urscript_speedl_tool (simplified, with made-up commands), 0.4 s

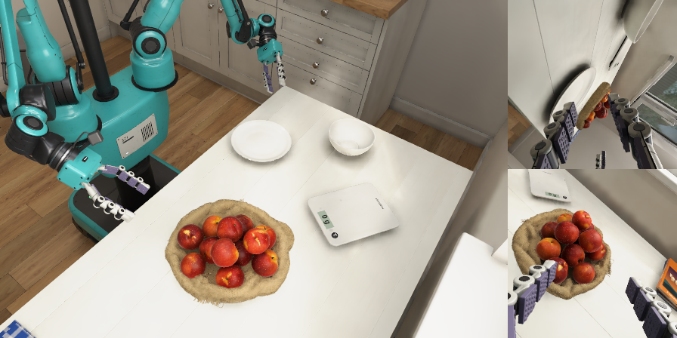R -238 720 546, 81 55 -23, -10 -25 -96, 88. L 103 845 1165, 14 35 -93, 71 -69 -15, 42. Camera 945, 2 74 67, 100 -3 0

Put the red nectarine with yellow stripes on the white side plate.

right: speedl(in_tool([0.085, -0.023, 0.159, 0.23, -0.45, -0.18]), a=5)
right: rq_move(75)
left: speedl(in_tool([-0.019, 0.001, 0.023, 0.22, 0.02, 0.69]), a=5)
left: rq_move(203)
